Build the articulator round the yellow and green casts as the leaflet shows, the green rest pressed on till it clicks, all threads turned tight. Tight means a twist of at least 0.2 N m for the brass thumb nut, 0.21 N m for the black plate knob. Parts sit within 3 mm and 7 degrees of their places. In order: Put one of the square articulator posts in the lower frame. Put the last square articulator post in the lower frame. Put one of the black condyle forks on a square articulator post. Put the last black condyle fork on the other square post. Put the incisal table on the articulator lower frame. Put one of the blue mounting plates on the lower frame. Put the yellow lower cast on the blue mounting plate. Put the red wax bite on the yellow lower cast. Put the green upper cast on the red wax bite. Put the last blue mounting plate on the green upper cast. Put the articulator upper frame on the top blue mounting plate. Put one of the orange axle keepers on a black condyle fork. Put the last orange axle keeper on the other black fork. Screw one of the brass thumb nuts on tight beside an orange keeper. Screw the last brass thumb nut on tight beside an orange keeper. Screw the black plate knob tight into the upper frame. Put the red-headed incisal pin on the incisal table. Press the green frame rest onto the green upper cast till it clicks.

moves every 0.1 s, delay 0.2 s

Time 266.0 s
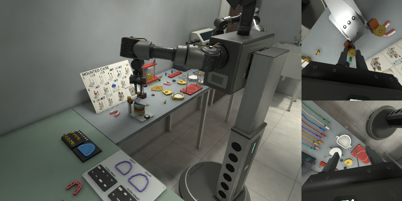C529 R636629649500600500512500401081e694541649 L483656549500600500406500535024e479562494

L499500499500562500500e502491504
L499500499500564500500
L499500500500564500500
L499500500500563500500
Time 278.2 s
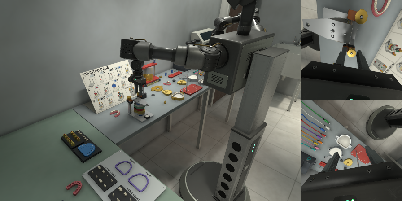C529 R636629649500600500512500401081e694541649 L483657549500600500418500557028e479564493

L500500500500503500500
L500500500500520500500
L500500500500538500500
L500500500500550500500
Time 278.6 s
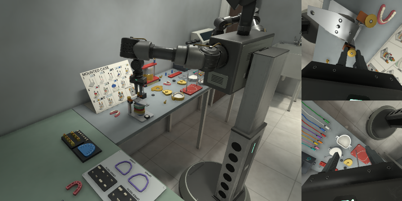C529 R636629649500600500512500401081e694541649 L483657549500600500415500553024e479563494

L500500500500553500500
L500500500500554500500e501491502
L500500500500553500500
L500500500500554500500
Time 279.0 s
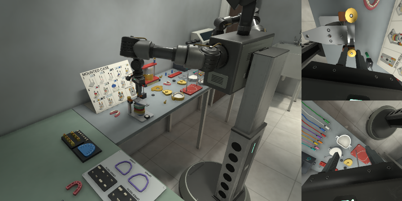C529 R636629649500600500512500401081e694541649 L483657549500600500463500593024e479561494

L500500500500554500500
L500500500501554500500
L500500500501553500500e502491503
L500500500501553500500e501496501
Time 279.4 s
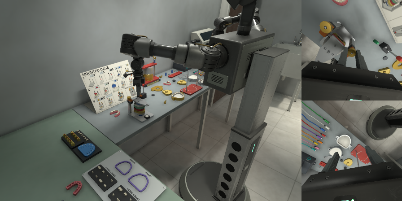C529 R636629649500600500512500401081e694541649 L483657549500600500532500595024e479559495

L500500500500553500500e500500500
L500500500500552500500
L500500500500549500500
L500500500500546500500
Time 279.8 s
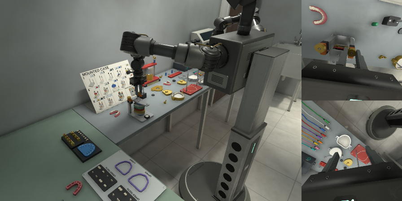C529 R636629649500600500512500401081e694541649 L483657549500600500585500553024e480558496

L500500500500546500500e499503498
L500499500500546500500
L500500500500544499500
L500500500500531499500
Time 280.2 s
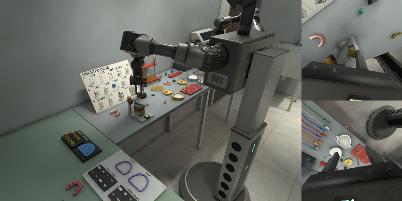C529 R636629649500600500512500401081e694541649 L483657549500600500600500495024e480558496

hold
hold
hold
L500499500501516500500
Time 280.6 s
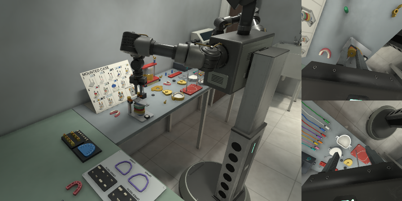C529 R636629649500600500512500401081e694541649 L483657549500600500593499462024e480557496

L500499500501528500500
L500500500500526500500
hold
hold
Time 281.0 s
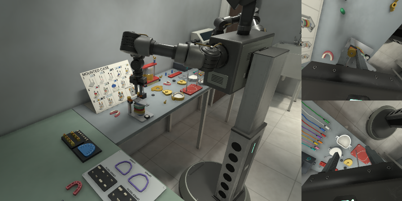C529 R636629649500600500512500401081e694541649 L483657549500600500580500441024e480557496

hold
L500500500500501500510
L500500500500501500508
hold
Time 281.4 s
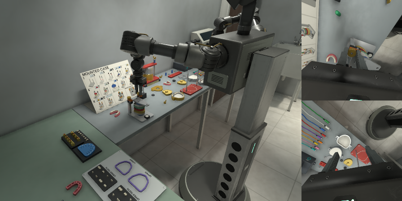C529 R636629649500600500512500401081e694541649 L483657549500600500579500439025e480556496

hold
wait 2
L500491499
L501482497500497500500
L503474494501485500500
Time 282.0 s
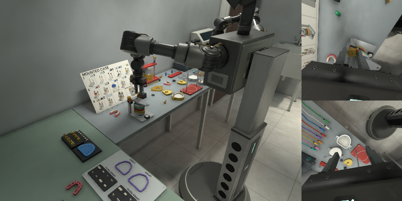C529 R636629649500600500512500401081e694541649 L483656549500600500579499438032e480556496

L505473491500471500500
L506473488500459500500
L507474486500452500500
L508475485500449500500
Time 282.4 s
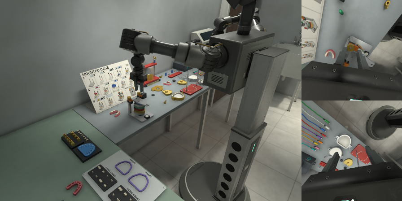C529 R636629649500600500512500401081e694541649 L484647547500600500591500459032e480552491

L509476484499448500500e501489483
L509476483499448500500e503482483
L509477483500447500500e504482483
L510477483500448500500e504485482
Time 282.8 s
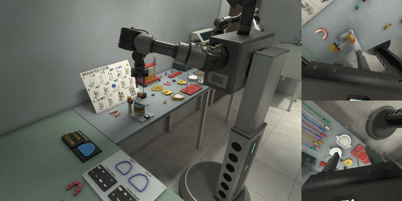C529 R636629649500600500512500401081e694541649 L488637540500600500595500532032e480548483

L510478482500448499500e505484481
L509482483500449499500e505486483
L507489487499454500500e503490488
L505498491499466500500e501498494
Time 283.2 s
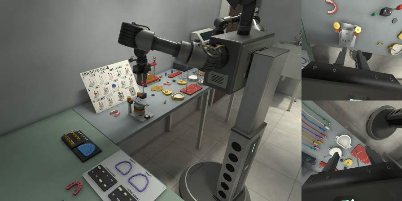C529 R636629649500600500512500401081e694541649 L491629534500600501561499579032e482542476

L503504495499479500500
hold
L501502499500497500500
hold
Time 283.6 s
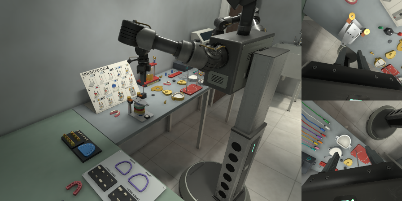C529 R636629649500600500512500401081e694541649 L493628531500600500524500597032e482541474

hold
L500500500
B500500503
B500500510
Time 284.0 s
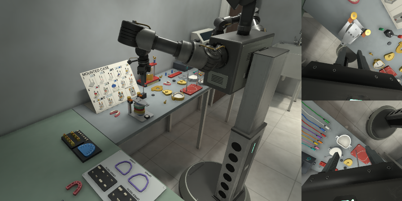C529 R636629649500600500512500401081e694541649 L493629531500600500523500597032e482542474

B500500522
L499500498 B500500535
R498499499 B500500547
B500500556
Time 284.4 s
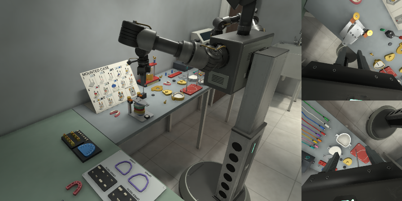C529 R630629649500600500516500401081e686541652 L492629526499600500519500598032e484542466

B500500564
R499500499 L500500499 B500500571
L501500499500499500500 B500500577
B500500581
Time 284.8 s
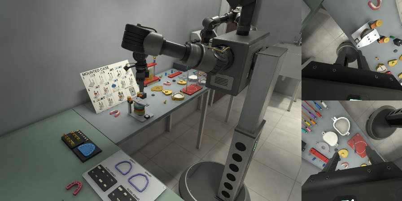C529 R606629646500600500532500405081e659541659 L491629501500600500503500600032e494542439

B500500583
B500500581
B500500580
B500500575
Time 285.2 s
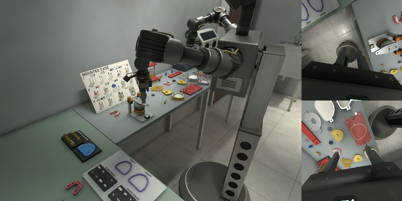C529 R574629636500600500553500415081e622541661 L496629468500600500479500598032e514542408

B500500571
B500500563
B500500554
B500500543
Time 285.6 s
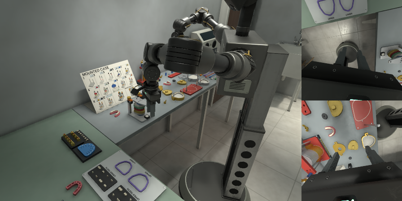C529 R548629620500600500570500429081e591541655 L507629440500600500458500591032e536542386

R501500501 L500499501 B500500533
R501500502 L500499502 B500500521
L499499502500501500500
R501500502
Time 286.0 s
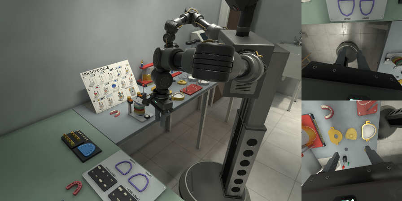C529 R535629609500600500578500438081e576541650 L516629425500600500448500585032e549542377

hold
L500500501
hold
hold
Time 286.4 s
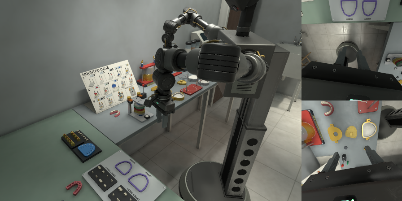C529 R535629609500600500579500438081e576541650 L516629425500600500448500585032e549542377

hold
hold
R502504506500497500469
R505508513500493500500
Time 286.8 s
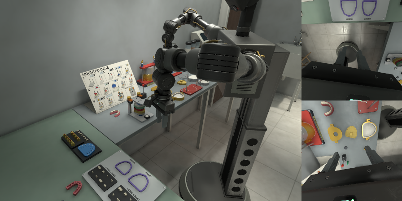C529 R535629609500600500579500438081e576541650 L516629425500600500448500586032e549542377

R510516524500486500500
R514522534500481500500
R519530546500475500500
R521534554500470500500
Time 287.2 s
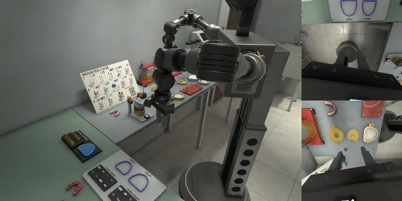C529 R538634617500600500587500451050e581546655 L516629425500600500448500586032e549542377

R523536556500468500500e540527521
R523536556501467500500e540525518
R522537557501467501500e539529515
R522537557501467501500e539533513
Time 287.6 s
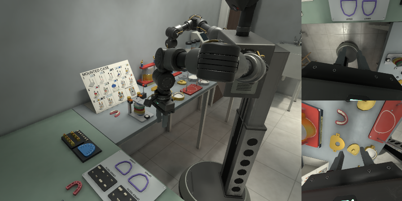C529 R547649640500600500600500494050e596557663 L516629425500600500448500586032e549542377

R522537557501467500500e533532510
R523538557501467500500e528527507
R521538553501468500500e520521505
R517538546500471501500e512516501
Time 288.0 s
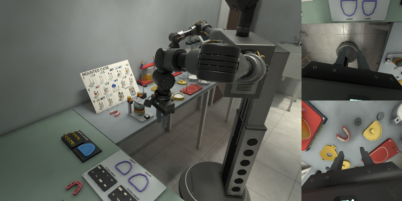C529 R554661659501600500595500531050e609568667 L516629425500600500448500585032e549542377

R512537533500479501500e503514500
R507535520501489501500e496512499
R503529509501496500500
R501521504
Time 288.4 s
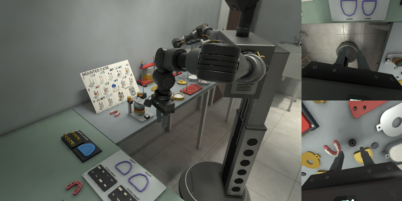C529 R560676673500600500582500557050e611574667 L516629425500600500448500585032e549542377

R499511501
hold
hold
hold
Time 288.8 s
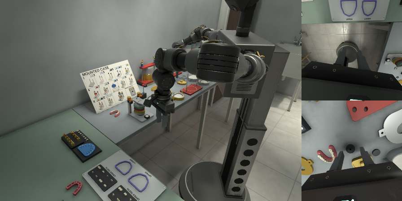C529 R560682674500600500582500558050e609575667 L516629425500600500448500586032e549542377

R500500500
R500501500
R498504499
R497507498
R497511498
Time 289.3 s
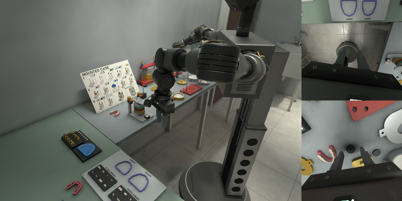C529 R560682674500600500582500558050e608576667 L516629425500600500448500586032e549542377

R499513499500500501500
R500513499
R500511500
R500506500
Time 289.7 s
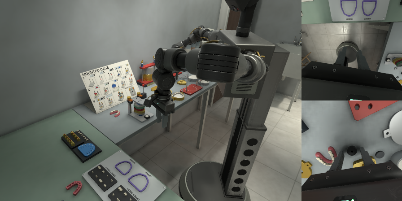C529 R559687673500600500582500558050e606577666 L516629425500600500448500586032e549542377

hold
hold
R500500500500500500460
R500500500500500500460
R500500500500500500460
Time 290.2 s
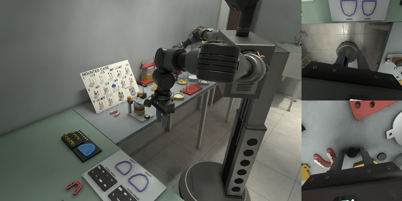C529 R559688674500600500582500558050e605578666 L516629425500600500448500585032e549542377

R500500500500500500460
R500500500500500500470
hold
hold
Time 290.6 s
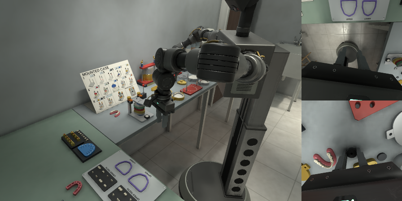C529 R559688674500600500582500558029e605578666 L516629425500600500448500585032e549542377

hold
R501491500
R500481499
R499465496
R496456490500497499500
R487457475500484499500
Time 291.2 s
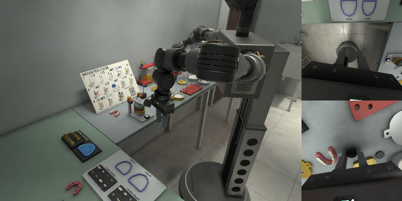C529 R559682673499600500582500558029e609576667 L516629425500600500448500585032e549542377

R478464458500469499500
R469475441500458500500
R465483434500454500500e460489493
R464487430500453500500e449487487
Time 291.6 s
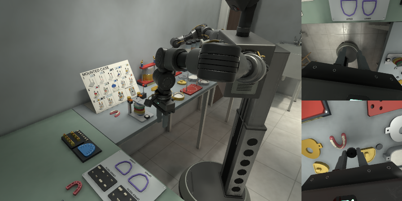C529 R552668660500600501559500581029e606572667 L516629425500600500448500585032e549542377

R465487431500453499500e444489483
R465487430499453500500e443491478
R464487429499452500500e440489473
R464487430499453500500
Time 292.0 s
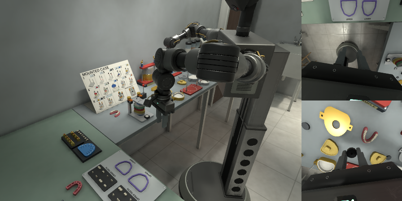C529 R539663633500600501500499600029e586568661 L516629425500600500448500585032e549542377

R464487430500453500500
R464488429500452500500
R464488429500453500500
R464487429499453500500e447486445
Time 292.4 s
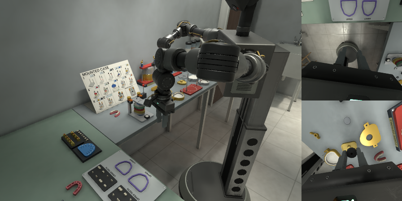C529 R524658603500600500435500576029e563564646 L516629425500600500448500586032e549542377

R465487429499453500500
R465487430500452500500
R465487431500453500500
R464487430500453500500
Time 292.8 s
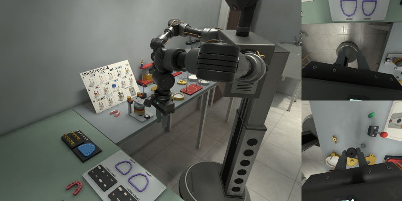C529 R512653580500600500405500532029e544559625 L516629425500600500448500586032e549542377

R464487431499453501500
R464487429499452501500
R465488432499453501500
R468491437500457500500
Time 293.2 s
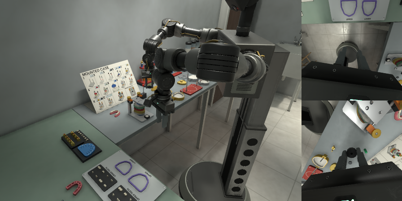C529 R498649553500600500404500471029e533555598 L516629425500600500448500585032e549542377

R472495445500463500500
R481500462500474501500
R489503479500484501500
R496505494
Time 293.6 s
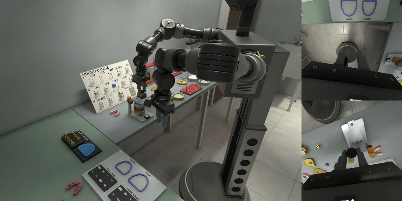C529 R487647531501600500432500427029e530554571 L516629424500600500448500586032e549542377

R499506500
R500505502
R500504500
hold
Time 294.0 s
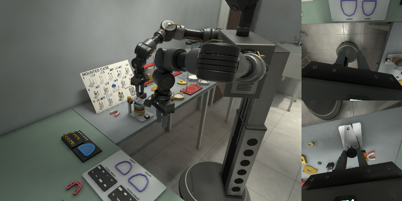C529 R487649530500600500434500425029e529555569 L516629425500600500448500586032e549542377

hold
hold
hold
hold
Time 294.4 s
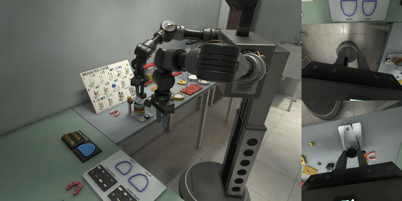C529 R486649530500600500434500425029e529555568 L516629425500600500448500585032e549542377

hold
R500503501
R500505501
R500508502
R500508502499500500500
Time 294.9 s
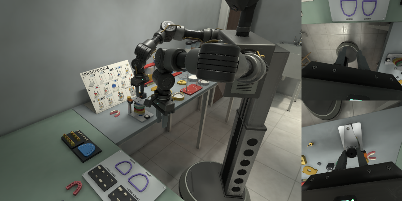C529 R486649530500600500434500425029e529556569 L516629425500600500448500585032e549542377

R500509501
R500510501
R500512500
R500512500
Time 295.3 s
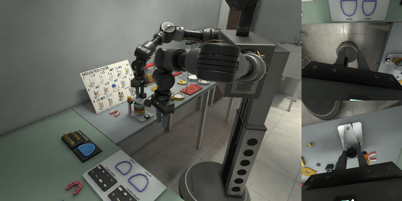C529 R486653530500600499434500425029e529558569 L516629425500600500448500585032e549542377

R500511500
R500510500
hold
R500503500
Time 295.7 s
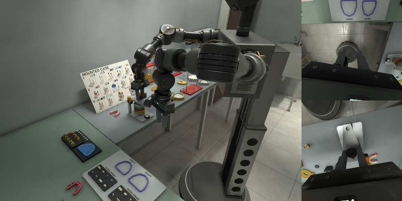C529 R486657530501600499434500425029e528561569 L516629425500600500448500585032e549542377

hold
hold
R500501501500522500500
R500501501500545500500
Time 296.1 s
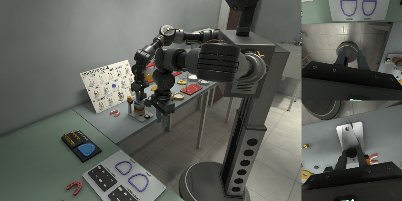C529 R486658530501600499434500425029e528562568 L516629425500600500448500585032e549542377

R500501501500561500500
R500501501500563500500
R500501501500563500500
R500501501500564500500e500508503
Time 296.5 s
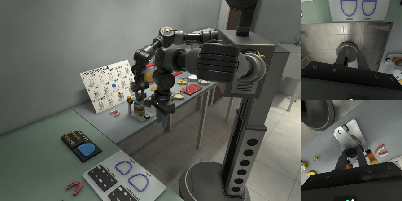C529 R486658531500600500402500481029e528566570 L516629425500600500448500585032e549542377

R500501501500563500500e501502501
R500501501501563500500e500498498
R500501501501562500500e499500500
R500501501500562500500e501501501
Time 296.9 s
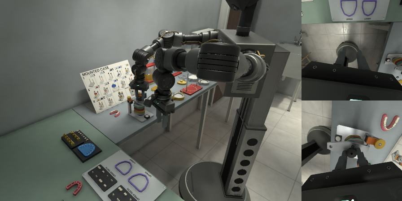C529 R486658531500600499414501551029e528568570 L516629425500600500448500586032e549541377

R500501501500563500500e500502501 Le500500500
R500501501500563500500e501501500
R500501501501563500500e499500499
R500501501500563500500e500501499
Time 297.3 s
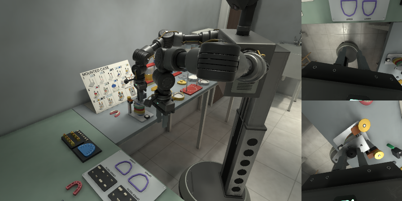C529 R486658530500600499478501597029e528568571 L516629425500600500448500586032e549542377

R500501501500563500500e500501499 Le501502500
R500501501500563500500e500499500
R500501501500563500500e500498499
R500501501500563499500
